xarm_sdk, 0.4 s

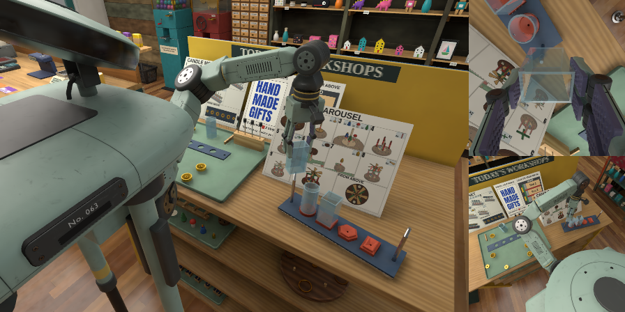R 531 -284 239, 0 1 -100, -66 75 1, 49. Base. Camera -120 -442 652, 72 40 -56, 48 -88 -2
arm.set_servo_cartesian([530.7, -283.5, 239.1, 179.7, 0.3, -138.9])
arm.set_gripper_position(346)
base.move(0.0, 0.0, 0.0)

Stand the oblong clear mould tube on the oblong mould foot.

arm.set_servo_cartesian([500.6, -379.5, 225.6, 180.3, 0.2, -125.4])
arm.set_gripper_position(276)
